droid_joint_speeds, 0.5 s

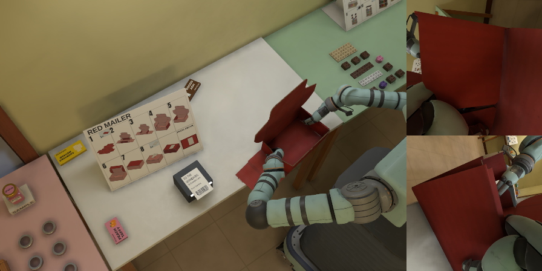R joints 22 36 -37 100 74 -55 -51, 448 -105 813, 46 7 -88, -3 100 6, 5, tips 11 37 103, 17 53 104, 4 55 103. L joints 50 57 -87 104 1 -17 19, 447 138 802, 65 -2 -76, 2 100 0, 0, tips 14 -33 103, 17 -43 104, 5 -43 104. Torso joints 297. Base. Camera 5 856 2404, 38 -31 -87, -65 -76 -1

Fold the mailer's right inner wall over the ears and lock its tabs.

[0.01, -0.04, -0.04, -0.06, -0.11, -0.01, 0.02, 1.00, 0.001, -0.004, 0.001, 0.001, 0.007, 0.002, 0.000, 0.005, 0.001, 0.00, 0.00, 0.00, -0.01, 0.00, 0.00, 0.00, 0.99, 0.000, 0.000, 0.000, 0.000, 0.000, 0.000, 0.000, 0.000, 0.000, 0.000, 0.000, 0.000, 0.000]
